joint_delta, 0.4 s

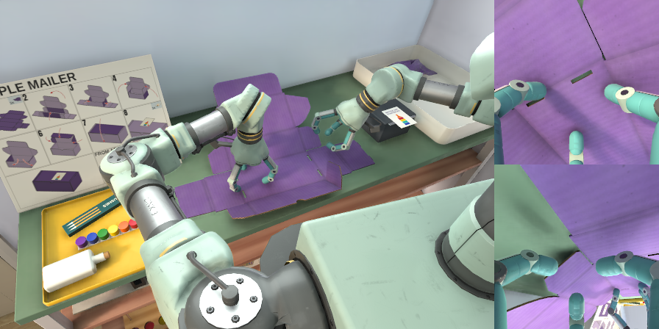R joints 75 47 -83 90 -99 65 69, 572 -169 36, 19 54 -82, -68 68 29, 45, tips 0 -31 133, 27 16 133, -26 15 133. L joints 74 23 -79 97 -144 118 37, 493 78 13, 0 0 -100, 100 10 0, 71, tips 0 43 142, 40 -22 142, -37 -21 142. Torso joints 316. Base. Camera -54 230 665, 66 -18 -73, -26 -97 0

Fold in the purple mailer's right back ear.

R500499500497501501498501t500499501i500500500m500500500 L484500499497490490501482t500496499i493503499m504502499 B500500500
